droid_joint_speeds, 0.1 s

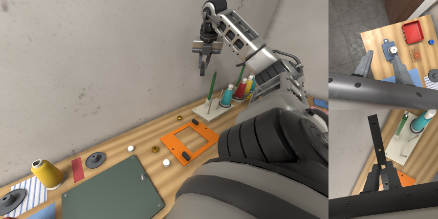R joints 123 94 -89 86 -112 111 49, 314 -642 1065, 13 -30 -94, -92 -40 0, 17. L joints 128 78 -112 133 -102 100 96, 366 356 1002, 33 33 -88, 70 -71 0, 42. Torso joints 352. Base. Head -52 36. Camera 94 -69 1241, 50 -64 -59, -79 -62 0

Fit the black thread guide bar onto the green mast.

[-0.22, -0.38, -0.02, -1.12, -0.39, -0.19, 0.52, 1.00, 0.00, 0.00, 0.00, 0.00, 0.00, 0.00, 0.00, 0.62, 0.000, 0.000, 0.000, 0.00, 0.00, 0.00]
